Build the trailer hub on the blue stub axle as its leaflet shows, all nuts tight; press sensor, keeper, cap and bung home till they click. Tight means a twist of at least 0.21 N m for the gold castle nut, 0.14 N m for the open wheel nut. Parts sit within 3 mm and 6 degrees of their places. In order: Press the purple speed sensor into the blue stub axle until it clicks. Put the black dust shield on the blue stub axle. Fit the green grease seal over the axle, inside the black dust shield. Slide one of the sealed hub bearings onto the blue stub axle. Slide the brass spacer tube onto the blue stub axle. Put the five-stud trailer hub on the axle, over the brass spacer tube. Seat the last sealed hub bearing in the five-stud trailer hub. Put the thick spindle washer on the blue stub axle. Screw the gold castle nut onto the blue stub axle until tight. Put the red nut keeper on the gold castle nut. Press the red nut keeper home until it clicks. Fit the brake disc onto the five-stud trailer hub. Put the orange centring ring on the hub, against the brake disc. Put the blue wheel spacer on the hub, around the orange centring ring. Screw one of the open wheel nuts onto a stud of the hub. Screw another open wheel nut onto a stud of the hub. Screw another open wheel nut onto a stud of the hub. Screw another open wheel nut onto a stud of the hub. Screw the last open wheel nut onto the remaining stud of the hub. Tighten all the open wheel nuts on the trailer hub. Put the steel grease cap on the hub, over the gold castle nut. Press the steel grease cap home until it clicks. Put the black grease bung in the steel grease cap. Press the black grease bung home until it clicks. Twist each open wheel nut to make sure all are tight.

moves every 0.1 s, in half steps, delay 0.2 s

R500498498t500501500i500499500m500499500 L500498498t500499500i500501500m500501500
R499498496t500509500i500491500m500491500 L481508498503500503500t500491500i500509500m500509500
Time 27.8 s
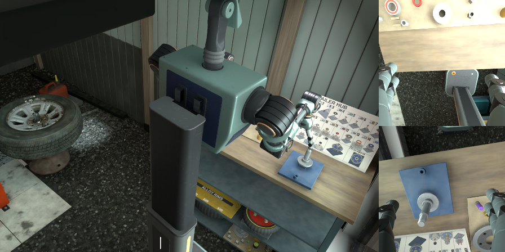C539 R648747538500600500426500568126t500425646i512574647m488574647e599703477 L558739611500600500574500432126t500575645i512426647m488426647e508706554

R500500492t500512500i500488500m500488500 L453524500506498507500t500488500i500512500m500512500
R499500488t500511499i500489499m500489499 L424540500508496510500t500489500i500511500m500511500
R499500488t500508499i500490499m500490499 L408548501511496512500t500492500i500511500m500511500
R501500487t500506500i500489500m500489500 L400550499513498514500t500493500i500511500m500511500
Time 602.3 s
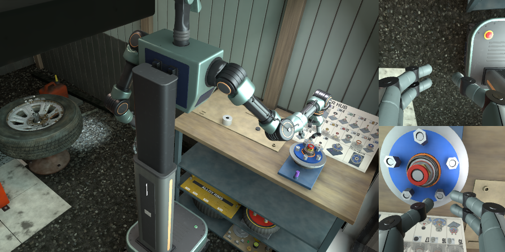C539 R671757558500600500410500543024t500479646i512520647m488520647e611709507 L444848606489599506574512433030t500524645i512477647m488477647e426725563

R504542501500466498500
R502552500
R500550500
R498530500502500500500
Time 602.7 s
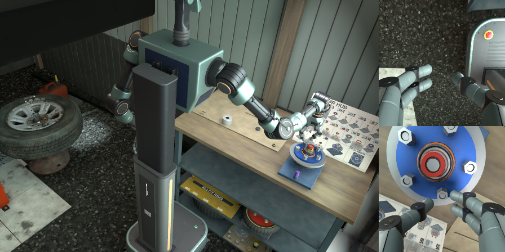C539 R672762559500600500400500509024t500479646i512520647m488520647e610709510 L444848606489599506574512433030t500524645i512477647m488477647e426725563

hold
R498498498
hold
Rt500505500i500495500m500495500
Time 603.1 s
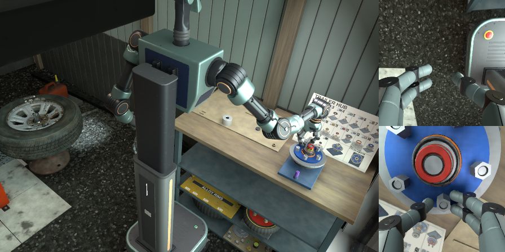C539 R673769559500600500400500507024t500479646i512520647m488520647e609711511 L444848606489599506574512433030t500524645i512477647m488477647e426725563

R497498497498500500500t500506500i500494500m500494500
R497496495t500506500i500494500m500494500
R499496496t500506499i500494499m500497499
Rt500510496i500493497m500492497
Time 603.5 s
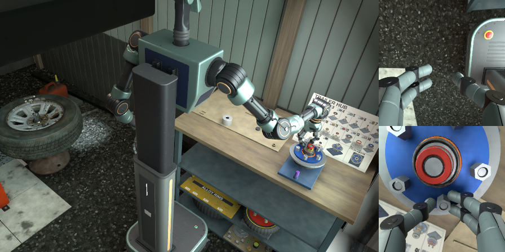C539 R673769559500600500400500507015t500484646i512516647m488516647e609711511 L444848606489599506574512433030t500524645i512477647m488477647e426725563

Rt500518491i500486494m500484493
Rt500523486i500482491m500479490
Rt500524486i500482491m500478490
Rt500527483i500479489m500475487
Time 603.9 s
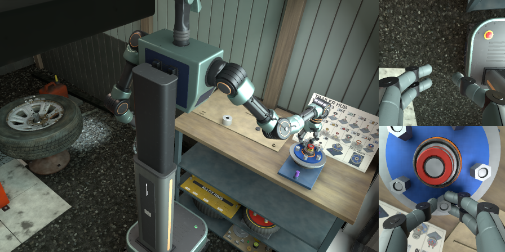C539 R673769558500600500400500507009t500487645i512512646m488515647e609711511 L444848606489599506574512433030t500524645i512477647m488477647e426725563

Rt500530481i500477488m500472486
Rt500527484i500480490m500475488
Rt500522488i500484493m500480491
Rt500508497i500494498m500493498
R496494501t500499500i500501500m500501500
Rt500498500i500502500m500502500
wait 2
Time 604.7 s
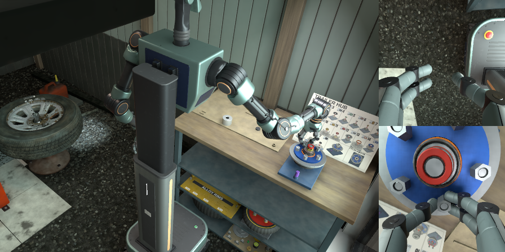C539 R673769558500600500400500507011t500486645i512512646m488516647e609711511 L444848606489599506574512433030t500524645i512477647m488477647e426725563

hold
Rt500501499m500499499
hold
Ri500499499
Rm500498499
Rt500502499
Rm500498500
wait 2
Rt500497501i500498501m500501500
hold
Ri500497501
Rt500505499i500497499m500495499
R498498500t500520491i500486493m500483494
Rt500532482i500476487m500474488
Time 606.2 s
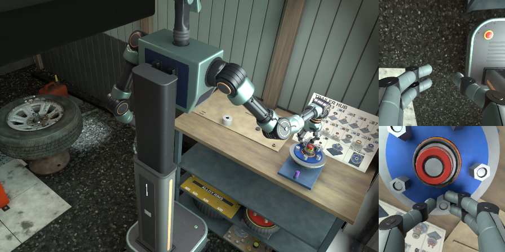C539 R673769558500600500400500507015t500483645i512513647m488518646e609711511 L444848606489599506574512433030t500524645i512477647m488477647e426725563

Rt500526485i500479489m500479490
Rt500523488i500481491m500482492
Rt500522488
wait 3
R496496501500510500500
R496496499500522500500
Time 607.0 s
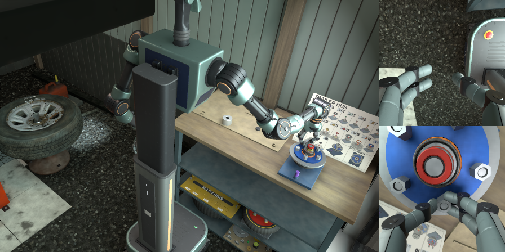C539 R673769559500600500400500507007t500488644i512511645m488514645e609711511 L444848606489599506574512433030t500524645i512477647m488477647e426725563

R496496499500528498500t500524487i500480491m500481492
R496496499500526498500t500527484i500478489m500478490
R496496499500518500500t500522488i500481491m500482492
Rt500524487i500480491m500481492
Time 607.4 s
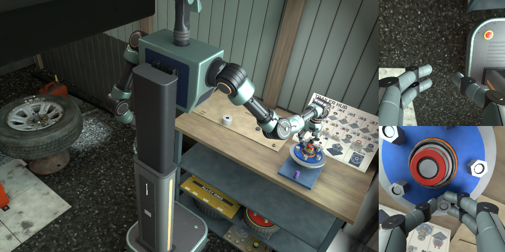C539 R673769558500600500402500519007t500488644i512511645m488514645e609711511 L444848606489599506574512433030t500524645i512477647m488477647e426725563

R496496501500502500500t500527484i500478489m500478490
hold
R496496501500502500500t500522488i500482491m500482492
R496496501500510500500t500525486i500479490m500480491
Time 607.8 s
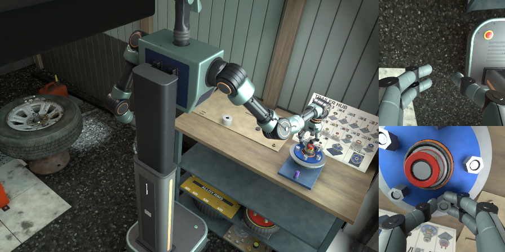C539 R673769558500600499404500527007t500488644i512511646m488513645e609711511 L444848606489599506574512433030t500524645i512477647m488477647e426725563

R496496499500518498500t500529483i500477488m500477489
Rt500531480i500474486m500474487
R496496501500506500500
R496496501500502500500
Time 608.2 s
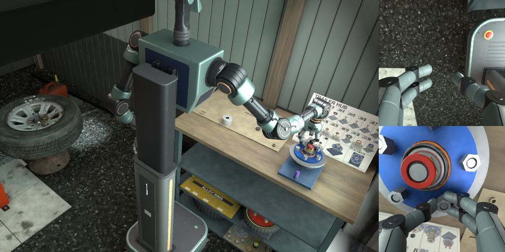C539 R673769558500600499406500535007t500488644i512510646m488513645e609711511 L444848606489599506574512433030t500524645i512477647m488477647e426725563

Rt500527484i500478489m500478490
hold
R496496499500510498500t500530481i500476487m500476488
R496496499500518500500t500531480i500474486m500474487
R496496499500514500500
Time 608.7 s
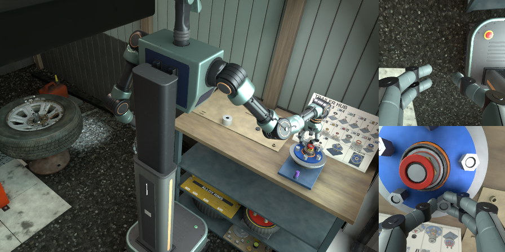C539 R673769558500600499407500536007t500488644i512510646m488513645e609711511 L444848606489599506574512433030t500524645i512477647m488477647e426725563

hold
hold
hold
hold
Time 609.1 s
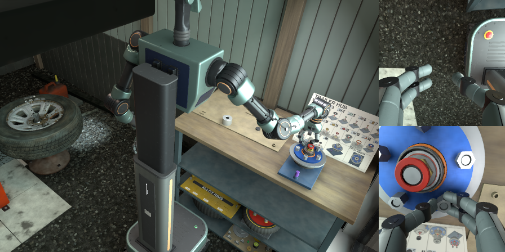C539 R673769558500600500410500544007t500488644i512510645m488513645e609711511 L444848606489599506574512433030t500524645i512477647m488477647e426725563

hold
Rt500523487i500481491m500482492
Rt500507497i500494498m500494498
Rt500499500i500501500m500501500
Rt500498500i500502500m500502500
Rt500498500i500503500m500503500
Rt500498500i500504500m500503500
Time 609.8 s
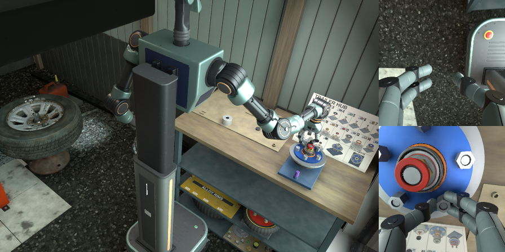C539 R672769558500600500410500544010t500486644i512511646m488514646e609711511 L444848606489599506574512433030t500524645i512477647m488477647e426725563

R498498500m500503500
hold
Ri500503500m500501500
Rm500499500
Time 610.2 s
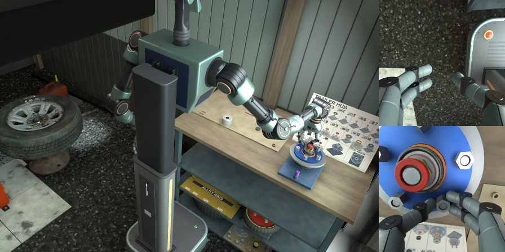C539 R672769558500600499410500544016t500483644i512515646m488518646e609711511 L444848606489599506574512433030t500524645i512477647m488477647e426725563

Rt500498500i500503500m500500501
Rm500501500
R498492498t500497501
R498470498i500501500m500501500
R498454498500504500500t500498501
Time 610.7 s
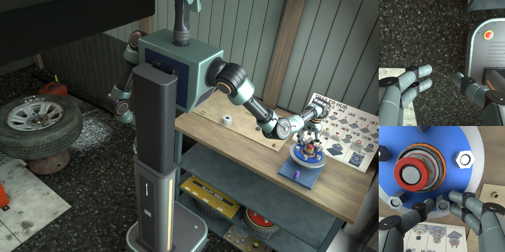C539 R672769559500600499410500544020t500481644i512519646m488519646e609711511 L444848606489599506574512433030t500524645i512477647m488477647e426726563

R498456498500518500500
R498472498500532500500
R498486498500548500500
R498494500500560500500
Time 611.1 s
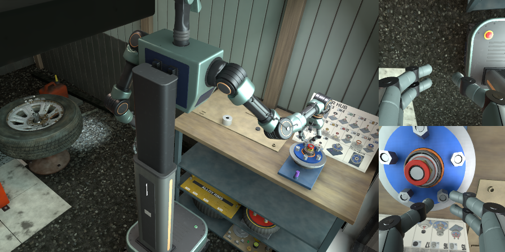C539 R672762558500600499414500551023t500479645i512519646m488519646e610709510 L444848606489599506574512433030t500524645i512477647m488477647e426725563

R496496501500566500500
R496498501500564500500
R496498499500564500500
R498500498500562500500
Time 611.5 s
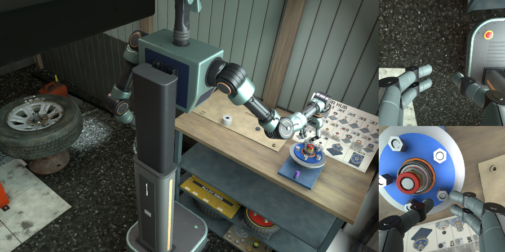C539 R672761559500600499443500582023t500479645i512519646m488519646e610709510 L444848606489599506574512433030t500524645i512477647m488477647e426725563

R498508498500558500500
R498520500500546500500
R496536499500528500500
R498540498
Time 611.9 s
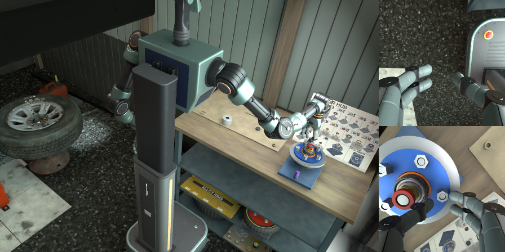C539 R672762559499600500483500599023t500479645i512519646m488519646e610709510 L444848606489599506574512433030t500524645i512477647m488477647e426725563

R498526498
Rt500497501i500501501
Rt500497501
hold
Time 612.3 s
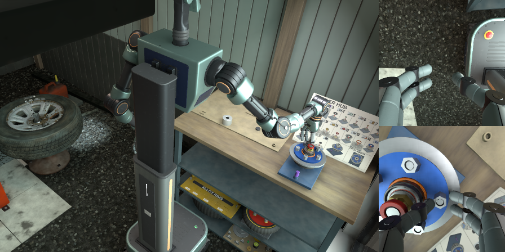C539 R672767560500600499490501600022t500481645i512519646m488519646e609710512 L444849606490599506574512433030t500524645i512477647m488477647e426725563

R498516490t500498501i500495500m500496501
R499522486504498501500i500494500
R498528480506498501500t500499501i500494500m500495500
R500530480i500494500m500494500
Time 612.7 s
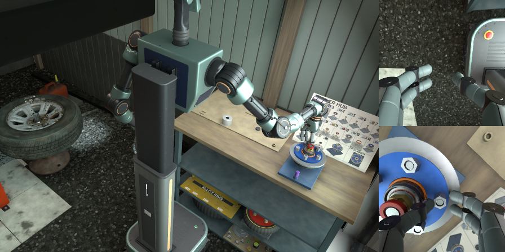C539 R672767560500600498490502600020t500480645i512518647m488518647e609711513 L444849606490599506574512433030t500524645i512477647m488477647e426726563

Rt500503499i500496498m500496498
Rt500513495i500489495m500488495
R499530484t500526486i500479489m500480489
Rt500531480i500473485m500475486
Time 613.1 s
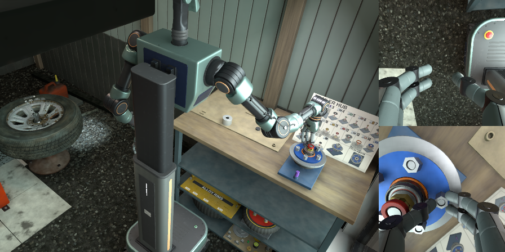C539 R672767559502600498489502599011t500484644i512513647m488512646e609711512 L443849606490599506574512433030t500524645i512477647m488477647e426725563

Rt500529482
Rt500523487i500473486
hold
hold
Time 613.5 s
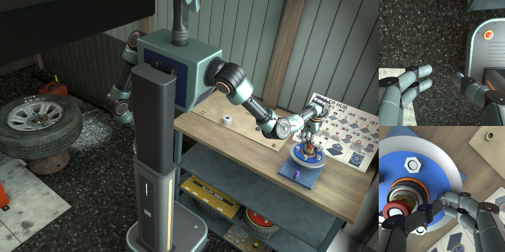C539 R672767558501600500490500599001t500493639i512512646m488510645e609711510 L444849606490599506574512433030t500524645i512477647m488477647e426726563

R497528488501512504500
R496528489501524504500
R496528489501532504500
R494528489501532504500
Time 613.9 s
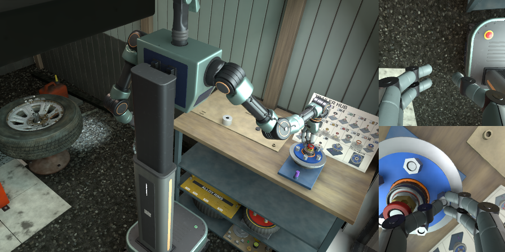C539 R672767558501600501495499600001t500493639i512513646m488510645e609711510 L443849606490599506574512433030t500524645i512477647m488477647e426726563

R494528489501532504500
R494528491499532504500
R492528491499534504500
R492528490500534502500
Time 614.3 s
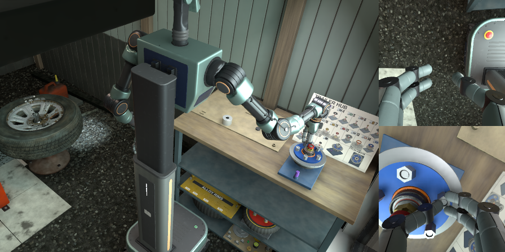C539 R672767558501600502518498598001t500493639i512513646m488510645e609711509 L444849606490599506574512433030t500524645i512477647m488477647e426726563

R492528490500532502500
R492528490499532504500
R492528491499534504500
R492528491499536504500
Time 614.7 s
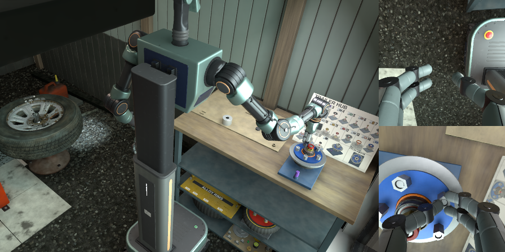C539 R672767558502600501541498591001t500493639i512513646m488510645e609711508 L444849606490599506574512433030t500524645i512477647m488477647e426725563

R492528491501536504500
R492528491499534504500
R492530491499524504500i500471484m500475487
Rt500512494i500470485m500489495
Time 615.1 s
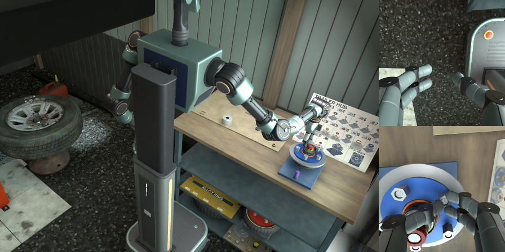C539 R672767557502600502562497578000t500495639i512516647m488503642e609711508 L443849606490599506574512433030t500524645i512477647m488477647e426725563

Rt500502502i500491496m500497501
Rt500494509i500500504m500502505
Rt500490511i500505506m500505506
Rt500493510i500500505m500501505
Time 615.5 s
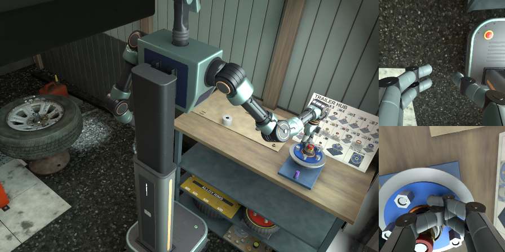C539 R670770557501600502568498573000t500514629i512489635m488488635e608712507 L444848606490599506574512433030t500524645i512477647m488477647e426726563

R502506500t500492509i500503504m500504505
R502498500t500484511i500511505m500513507
R502490498t500475513i500521505m500522507
R500480498t500475512i500522505m500523506
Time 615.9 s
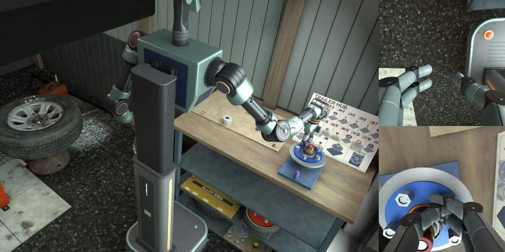C539 R670769557501600501568498573000t500513632i512491641m488490640e608711507 L444849606490599506574512433030t500524645i512477647m488477647e426725563

R497484497t500476509m500523505
Rt500442508i500510503m500512503
Rt500445503i500503501m500504502
hold
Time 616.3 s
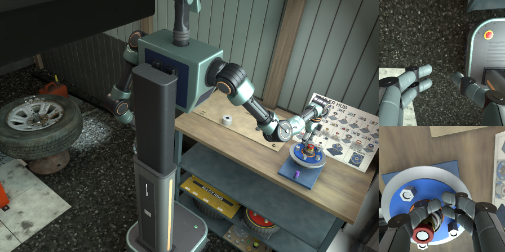C539 R671765557500600501568499573006t500486645i512509645m488509645e609711506 L444848606490599506574512433030t500524645i512477647m488477647e426726563

Rt500479497
hold
R487498497i500510501m500510501
R491482498t500500499
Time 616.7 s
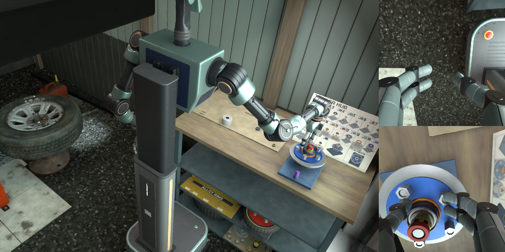C539 R672765557500600501568499573053t500440648i512510645m488510645e609710507 L444848606489599506574512433030t500524645i512477647m488477647e426725563

R496468499i500507500m500508500
R498462500
R496466499
R496478501t500514499i500504501m500504501
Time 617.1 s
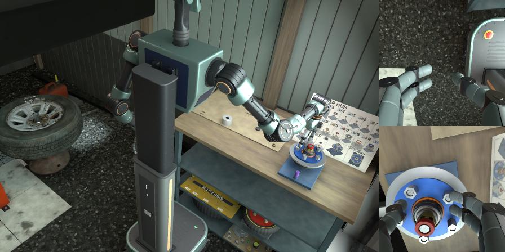C539 R670761557500600501568499573064t500438647i512519646m488519646e609710506 L444848606489599506574512433030t500524645i512477647m488477647e426725563

R496490499t500519499
Rt500517499
Rt500513499
Rt500511500
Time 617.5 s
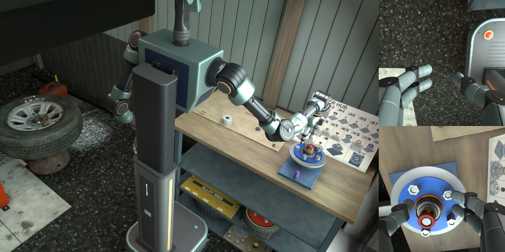C539 R670758557500600501568499573052t500453646i512522646m488522647e610709505 L444848606489599506574512433030t500524645i512477647m488477647e426725563

Rt500512500
Rt500512500
R497498497t500505500
Rt500502499i500497499m500497499
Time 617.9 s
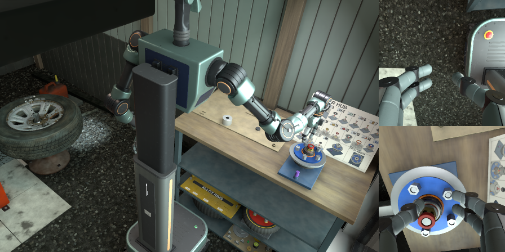C539 R670758557500600501568499573039t500467646i512522647m488523647e610709505 L444848606489599506574512433030t500524645i512477647m488477647e426725563

Rt500504500i500501500m500500499
Rt500503500i500499500m500499500
Rt500505499i500498499m500497499
R500496500500488500500t500505500i500498500m500498500
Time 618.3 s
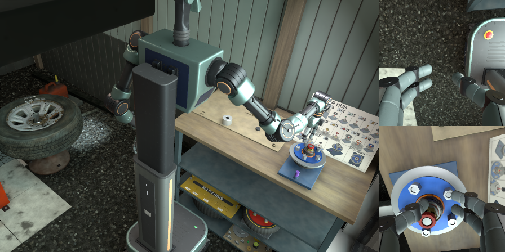C539 R670758557500600501568499573032t500473645i512522646m488522646e610709504 L444848606489599506574512433030t500524645i512477647m488477647e426725563

R500494502500472500500
R500494502502460500500t500499501i500501501m500501501
R498496500500454500500t500503499i500497500m500497500
R498498498500448498500t500501500i500500501m500501500
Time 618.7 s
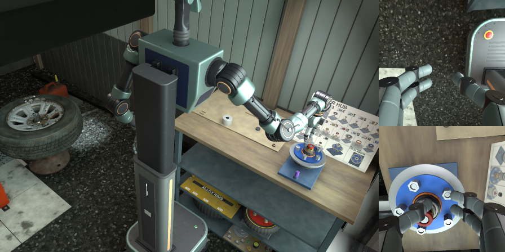C539 R671757557500600501558499582026t500478645i512520646m488520646e611708505 L444848606489599506574512433030t500524645i512477647m488477647e426725563

R500498500500442498500t500504499i500498499m500498499
R500498500500436500500t500501500i500501500m500501500
R500498500500432500500
R500498502500432500500t500499501
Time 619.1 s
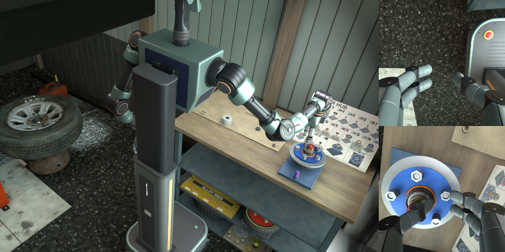C539 R671757557500600501521499598023t500479645i512519646m488519646e611708505 L444848606489599506574512433030t500524645i512477647m488477647e426725563

R500498502500432498500
R500496502500430498500
R498498500500430500500
R500498500500430500500
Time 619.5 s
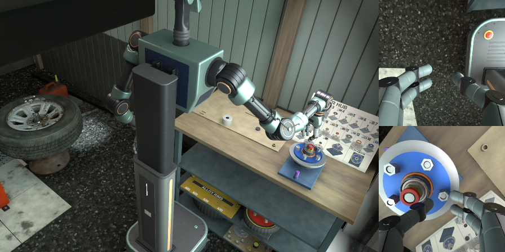C539 R671757558500600501472499596024t500479646i512520646m488520646e611708507 L444848606489599506574512433030t500524645i512477647m488477647e426725563

R500498502500432500500
R500498502500430498500
R500498502500432498500
R500498500500430498500
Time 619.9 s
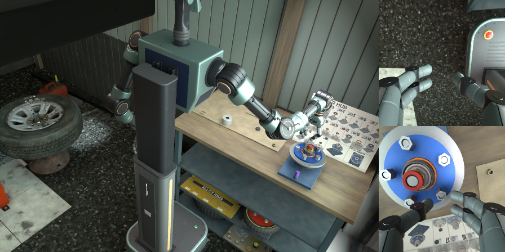C539 R672757558499600500429499571024t500479646i512520646m488520646e611708508 L444848606489599506574512433030t500524645i512477647m488477647e426725563

R500498500500430500500
R500498500500430500500
R502498502500432500500
R500500500500430498500
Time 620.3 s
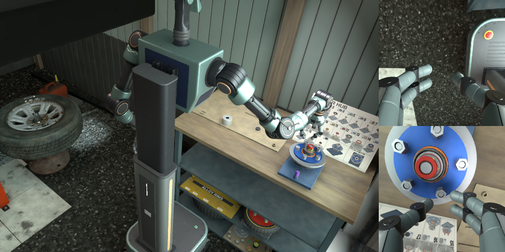C539 R673758559500600500404500527024t500479646i512520646m488520646e611708509 L444848606489599506574512433030t500524645i512477647m488477647e426725563

R500500500500432498500
R498512500500440500500
R498530500500452500500
R498546500500470500500
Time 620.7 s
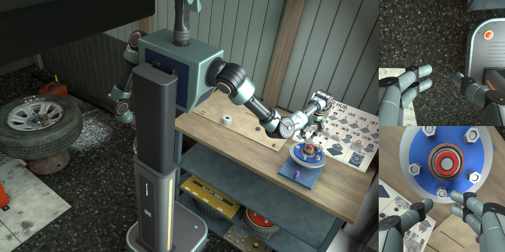C539 R673758559500600500402500478024t500479646i512520646m488520646e611708509 L444848606489599506574512433030t500524645i512477647m488477647e426725563

R498554498
R498542498
hold
R498500498502500498500
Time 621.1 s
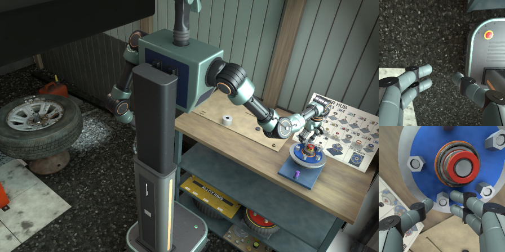C539 R673768559500600500408500461024t500479646i512520646m488520646e610710512 L444848606489599506574512433030t500524645i512477647m488477647e426725563

hold
hold
hold
hold
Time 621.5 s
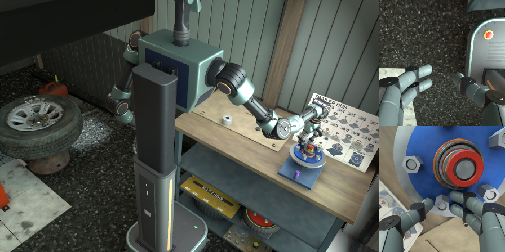C539 R673769559501600500408501461024t500479646i512520646m488520646e609711511 L444848606489599506574512433030t500524645i512477647m488477647e426725563

R498498500
hold
R498496500
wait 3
R498496500t500506499i500495500m500496500
